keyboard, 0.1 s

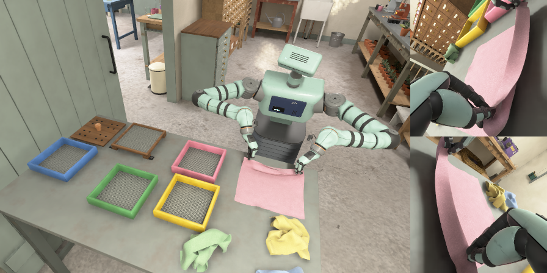R 251 792 827, -5 99 -13, 36 -10 -93, 0, tips 9 35 105, 15 38 104, 4 44 106. L 465 795 742, -5 99 -13, 85 11 51, 0, tips 16 -40 103, 17 -48 106, 4 -33 101. Base. Camera 858, 3 63 77, 100 -4 0

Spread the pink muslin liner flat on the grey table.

R> d3 f7 w6 L> d2 f6 w7 i1
